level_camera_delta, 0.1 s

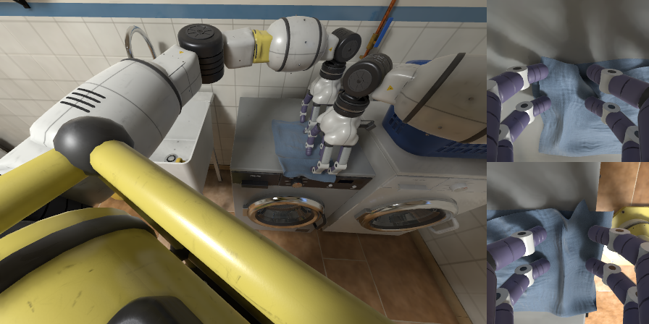R 313 520 428, 0 100 0, -4 0 -100, 63, tips 29 -45 235, 29 44 234, -29 43 234, -29 -44 235. L 339 520 661, 0 100 0, -4 0 -100, 59, tips 29 41 234, 29 -43 235, -29 -41 234, -29 42 234. Camera 1395, 0 78 63, 100 0 0

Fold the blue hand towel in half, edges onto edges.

R499502496500500500497t500502500i500498500m500499500r500502499 L500502504500500500502t500500500i500498501m500497501r500498500
